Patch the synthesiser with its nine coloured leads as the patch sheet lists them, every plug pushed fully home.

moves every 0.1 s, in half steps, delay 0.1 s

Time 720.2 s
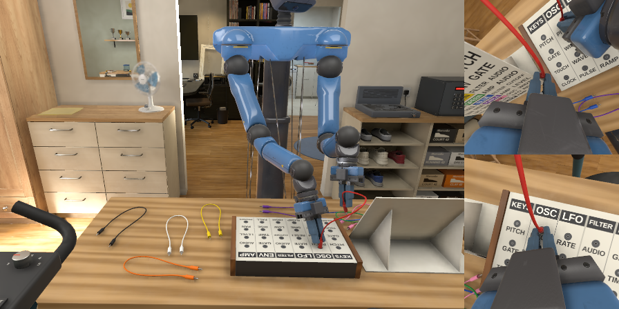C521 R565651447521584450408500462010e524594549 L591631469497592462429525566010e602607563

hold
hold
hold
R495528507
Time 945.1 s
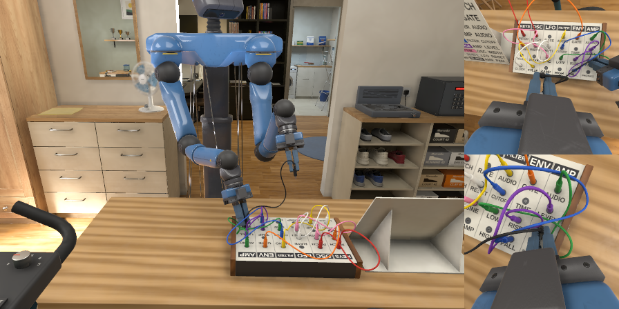C521 R508651471527584453414500450010e449611564 L551609492513583446402520506010e534621575

R498506499511500506511
R500500500
hold
hold
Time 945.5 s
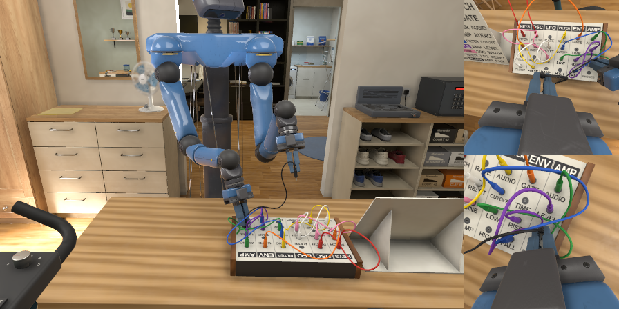C521 R508651471525587457414500450010e449610563 L552610491513583446402520507010e534621575

hold
R500500500500500500500
R500498500 L501504498501500503500
R496484505 L501524492502494507500
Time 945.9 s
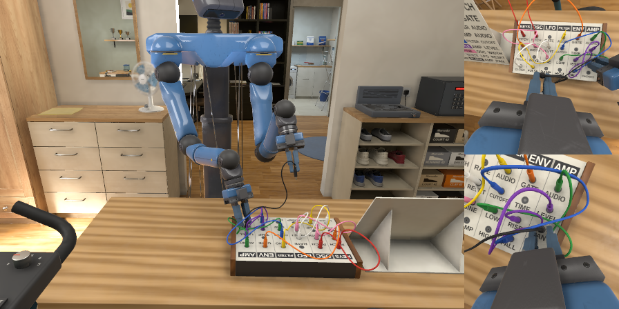C521 R508651471525587457414500450021e450610563 L551609491513583446402519507010e534621575

R494464511 L499548485501486513500
R488440521 L498580476502478522500
R482420532500500500540 L499606470503472527500
R474408539500500500540 L501612470503480520500
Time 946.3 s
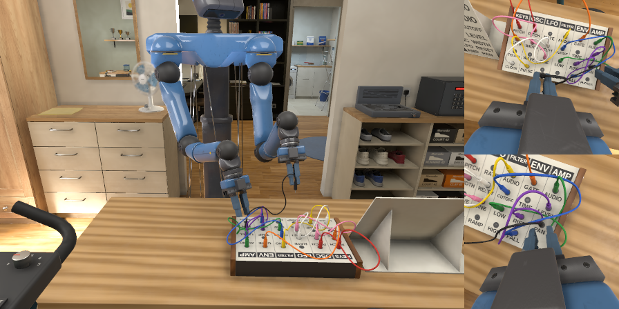C521 R505641475525587457414500450021e449611564 L552623487509586449400506494010e534622578

R465406547500500500540 L502602477501490509500
R453412551498500499540 L501576485
R442416551496500499540 L498548493
R440424550496500499500 L498522499500500500500
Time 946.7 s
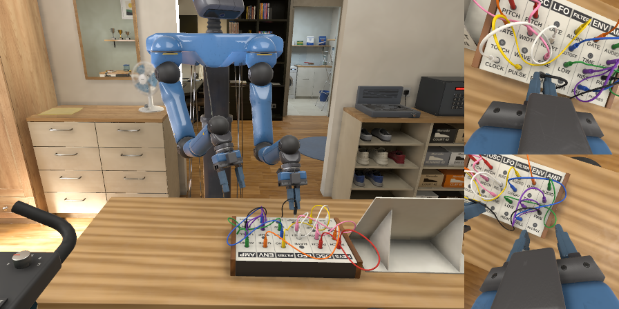C521 R497621485526586456414500450062e446614567 L552643482507587451401500487010e533624583

R444432545497500497500
R457450533 L500500500
R473468522498500499500
R488486510
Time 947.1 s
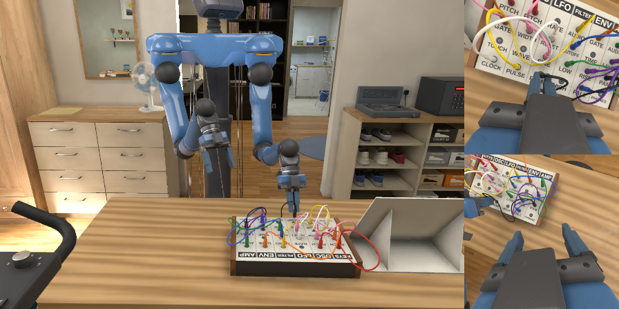C521 R486608493528584453414501450080e443616569 L552645482507587451401500487010e533624584

R497496503
hold
hold
L500504500
L500510500
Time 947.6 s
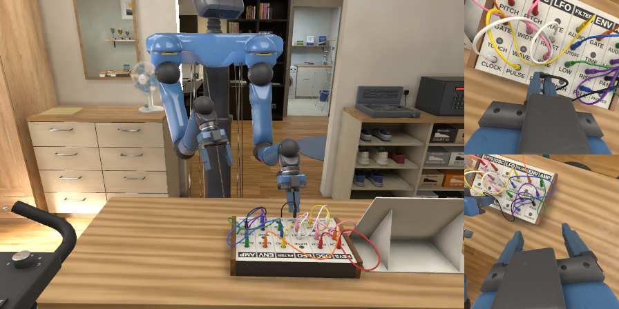C521 R485607494527584453414500450080e442616569 L552645482507587451401500487010e533624584

L500514500
L500512500
L500512500
L500510500
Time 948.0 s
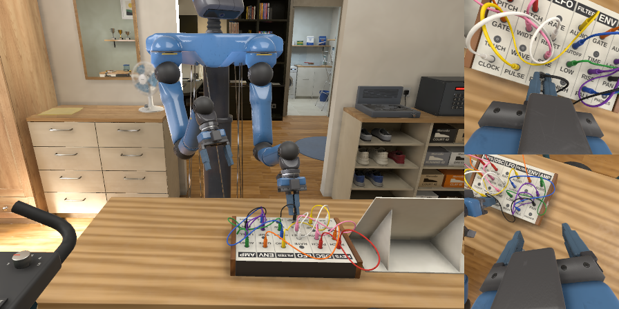C521 R485607494527584453414500450080e442616569 L552648482507587451401500487010e533624585

hold
L500506500
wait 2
L500510500
L500516500
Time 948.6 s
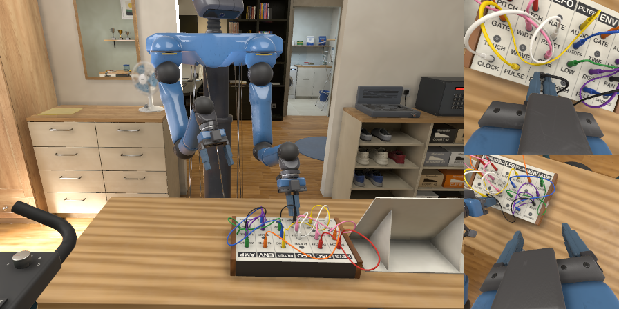C521 R485607494527584453414500450080e442616569 L552648482507587450401500487010e533624585

L499522502
L499524502
L499530504
L498536506
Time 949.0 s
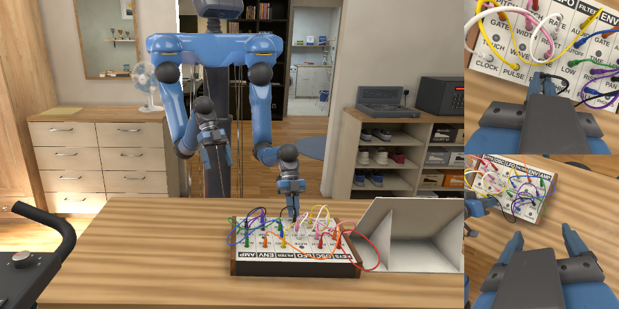C521 R485607495527584453414500450080e442616569 L552650482507586449401500487010e533625586

L498538506
L498534506
hold
hold
